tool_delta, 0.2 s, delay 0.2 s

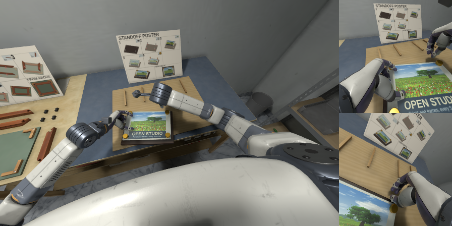R -40 498 392, 0 100 0, 7 0 100, 7, tips 15 36 125, 24 58 126, 6 58 126, -10 40 66, -21 39 59. L -206 521 292, 57 80 15, 22 3 -97, 38, tips 19 -9 124, 21 -88 126, 5 -36 72, -9 -34 63, -20 -35 59. Base. Head -15 56. Camera 585, 0 83 56, 100 0 0

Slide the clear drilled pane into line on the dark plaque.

R496494500500500490525t500485500i500515500m500516500r500500500l500500500 L499500500500500500501t497500500i500500500m500500500r500501501l501500500 B500500500
